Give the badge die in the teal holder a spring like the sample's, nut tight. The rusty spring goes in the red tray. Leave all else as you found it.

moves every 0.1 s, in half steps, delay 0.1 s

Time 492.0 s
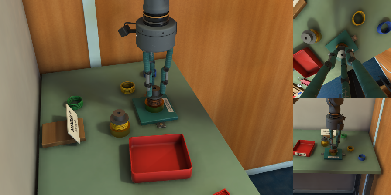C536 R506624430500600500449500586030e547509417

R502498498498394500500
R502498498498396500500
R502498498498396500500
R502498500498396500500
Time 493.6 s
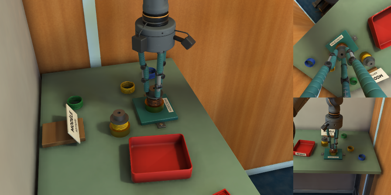C536 R506624430500600500550500413030e550511422

R502496502500396500500
R500496502500396500500
R500496502500394500500
R500494502500396500500
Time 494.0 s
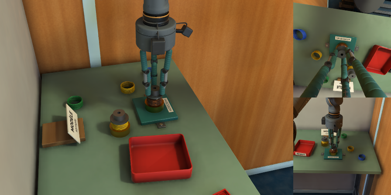C536 R506624430500600500597500474030e550512422

R500494500500396500500
R500494500500400500500
R500498500500420500500
R500500500500442500500
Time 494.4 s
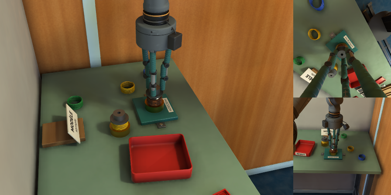C536 R506623430500600500588500547030e551512423

R500500500500470500500
hold
hold
R500488500
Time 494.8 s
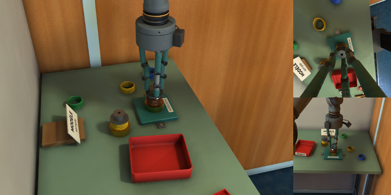C536 R506623430500600500578500563030e551512423

R500476500
R502468502
R505464508500502500500
R514476537500514500500
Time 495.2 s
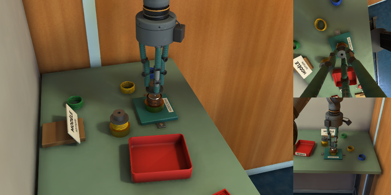C536 R506618431500600500578500563030e553508423

R525490571500526500500
R534504594498534500500
R534512600498534500500
R534528594500534500500
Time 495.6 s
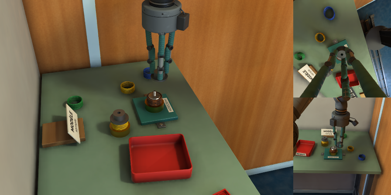C536 R512617446500600500589500546030e558508435

R529544582502530500500
R520566555502520500500e499548542
R510578525502510500500e492560527
R503570508e485550511
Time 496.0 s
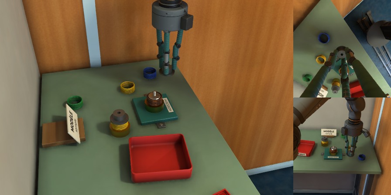C536 R517628461500600500596500529030e558518444

R500548500
R500530498
R500518500
R500508500
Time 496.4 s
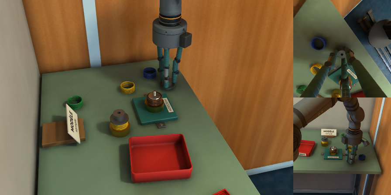C536 R517638462500600501596500528030e556523445

R500504500
hold
hold
R500502500500500500540
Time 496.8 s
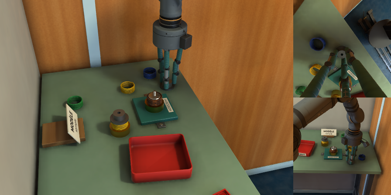C536 R517638462500600501596500528029e556523445

R500500500500500500540
R500500500500500500540
R500494500500500500540
R500482500500500500535
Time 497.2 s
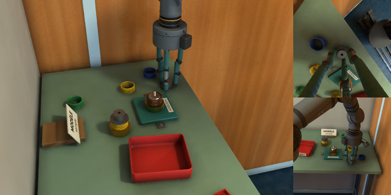C536 R517638462500600501596500528049e556523445

R500466500502502502500
R500440500510510505500
R498420498521516509500
R495424482525520510500
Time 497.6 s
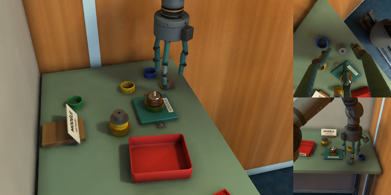C536 R517626462496600509598502522075e559511440

R490442463525520512500
R484466441525520512500
R481486425525520512500
R479494417525520514500e492504412
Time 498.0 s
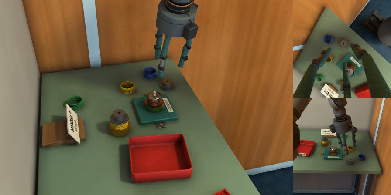C536 R514618450489595528599509508075e560502424

R479496417523520517500e495514414
R481494421523520519500
R479498423521518519500
R476520441519514517500
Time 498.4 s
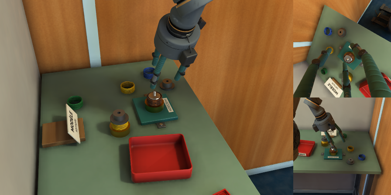C536 R510617433482587545598522497075e558505405

R476540471515512513500
R480548501
R485544521
R494534524
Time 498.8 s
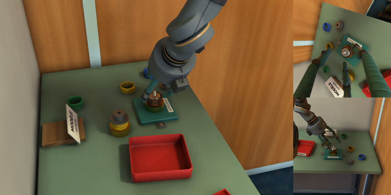C536 R505626431480583552596528493075e553516400

R497524516
R496510506
hold
R500500500
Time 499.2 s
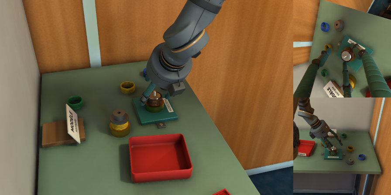C536 R505629433479583552596528494075e552519401

hold
R500500500500500500470
hold
hold
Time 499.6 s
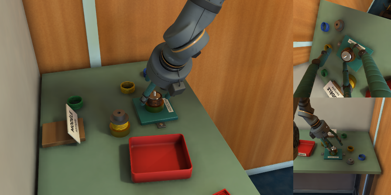C536 R505629433479583552596528494071e552519401

hold
hold
hold
hold
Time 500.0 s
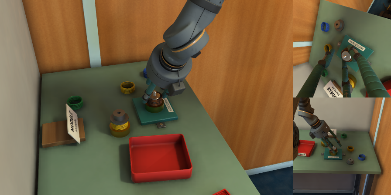C536 R505629433479583552596528494053e552519401

hold
R500498500
R500484500
R498468498
R498446494
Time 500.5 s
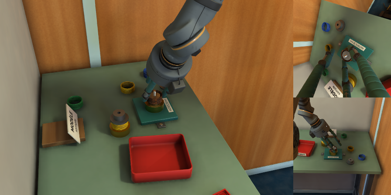C536 R504626433479583552596528494053e553516402

R499432486500498500500
R499446456500490500500
R497470422500484498500
R496488400502480498500
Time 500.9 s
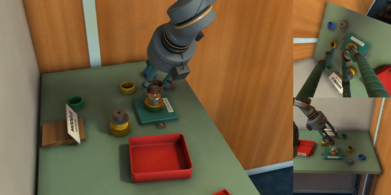C536 R504614424476583550596528500053e557507397

R495498396500480500500
R497500398500478500500
R498500402500478500500
R498504400500478500500e513510445
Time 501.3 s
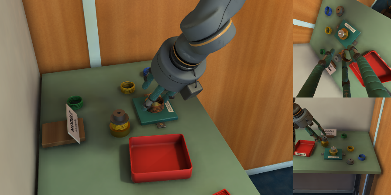C536 R503614401468583546595528516053e559506383

R496512402500480500500
R498534430500486500500
R499554458498490500500
R499550484
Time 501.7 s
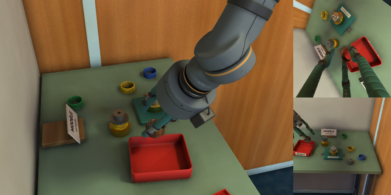C536 R503621385463583543592527526053e559512374

R500532498
R500514502
hold
hold
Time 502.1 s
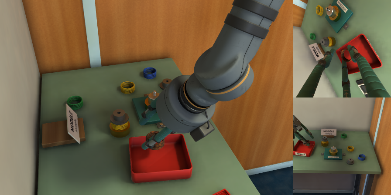C536 R503625385463583541592528527053e558515373

hold
R498516498
R496532496
R494540496
R496540496
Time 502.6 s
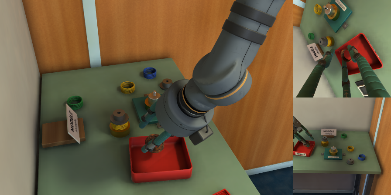C536 R502630385463583542592528527053e556520372

R498532498500500502500
R500522500
R500510500
hold
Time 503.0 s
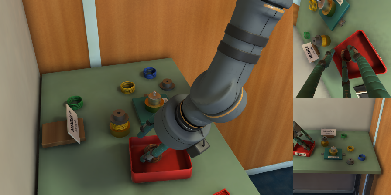C536 R502636384463583542592528527053e555525371

R500502500
hold
R500502500500500500510
R500500500500500500508
hold
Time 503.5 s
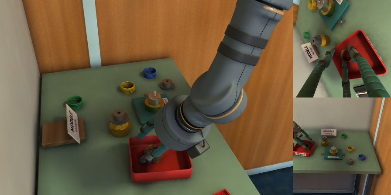C536 R502636384463583542592528527057e555525371

R500498500
R500494500
R500480500
R500460500
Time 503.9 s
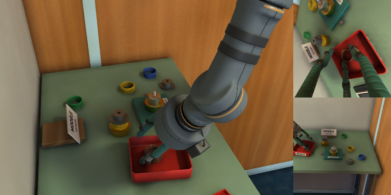C536 R502634384462583542592528527061e556523371

R500430502
R499410510
R495422542
R491450579
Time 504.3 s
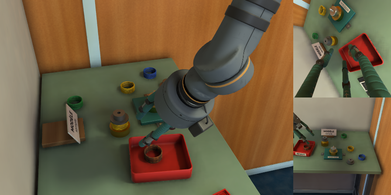C536 R501618388462583542592529527061e559510376

R487478605
R485496609502500500500
R485502609
R487500607
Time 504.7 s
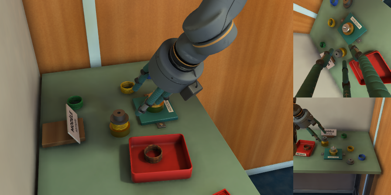C536 R498615411462582542592528527061e559507392

R487498607
R487500611502502502500
R487500611
R487502607
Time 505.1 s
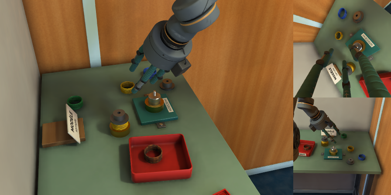C536 R495615435462582543592528527061e558508408

R487512605
R488526595500500502500
R490548563
R496562528502500502500e493562520
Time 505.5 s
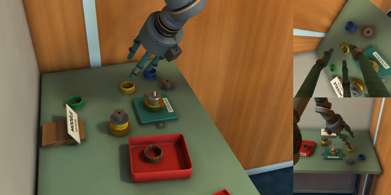C536 R493621454462582543592529526061e557514421

R498554504e500558506
R500534496e502534500
R500516498e496514498
hold
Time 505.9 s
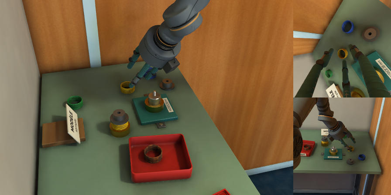C536 R493629455462581544592529527061e556522422

hold
hold
hold
hold
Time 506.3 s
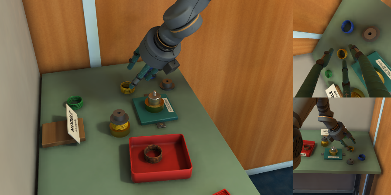C536 R493629455462581544592529527061e556522422

R482504497500500500509
R462508498
R454522505
R457532513
